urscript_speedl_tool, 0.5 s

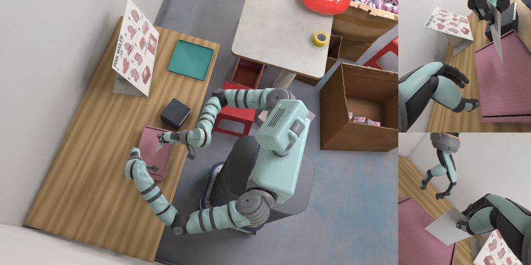R -50 1375 468, -41 91 10, -89 -42 19, 0, tips 13 38 103, 18 46 105, 4 47 104. L -160 1417 397, 0 100 0, 27 0 -96, 36, tips 13 -16 104, 18 -64 105, 3 -64 105. Base. Camera 2380, 8 93 35, 100 -8 0

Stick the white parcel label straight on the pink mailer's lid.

speedl(in_tool([-0.002, 0.000, 0.001, 0.00, 0.01, 0.00]), a=5) # right
rq_move(255) # right
set_thumb([0.000, 0.000, 0.000]) # right
set_index([0.000, 0.000, 0.000]) # right
set_middle([0.000, 0.000, 0.000]) # right
speedl(in_tool([0.000, 0.000, 0.000, 0.00, 0.00, 0.00]), a=5) # left
rq_move(142) # left
set_thumb([0.000, 0.000, 0.000]) # left
set_index([0.000, 0.000, 0.000]) # left
set_middle([0.000, 0.000, 0.000]) # left
set_base([0.000, 0.000, 0.000])
